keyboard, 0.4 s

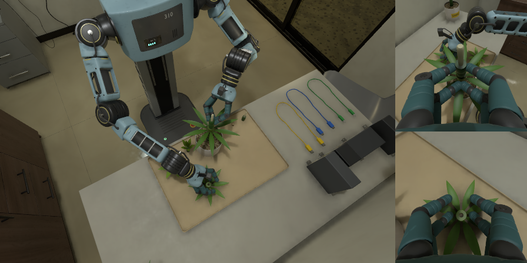R 66 862 154, 64 74 -22, -32 0 -95, 30, tips 19 -23 131, 19 23 131, -19 23 131, -19 -23 131. L 68 674 359, -34 66 -67, -88 3 48, 12, tips 19 14 129, 19 -15 130, -19 -4 127, -19 5 127. Base. Camera 908, 1 91 42, 100 -1 0

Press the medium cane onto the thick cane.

L> f2 x12
